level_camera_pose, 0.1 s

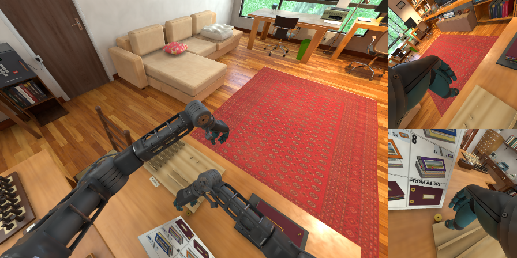R -34 747 184, 3 100 -4, -98 2 -19, 35, tips 15 22 124, 24 71 125, 7 72 125, -10 40 66. L 108 538 401, -3 100 -1, -90 -3 -43, 20, tips 15 -29 125, 24 -64 126, 6 -65 125, -10 -41 66. Base. Camera 818, 0 75 66, 100 0 0
R492687296503600496402502481035t500500500i500500500m500500500r500500500 L527634350497600499410497457020t500500500i500500500m500500500r500500500 B500500500

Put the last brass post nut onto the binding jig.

R492689295505600492400504495035
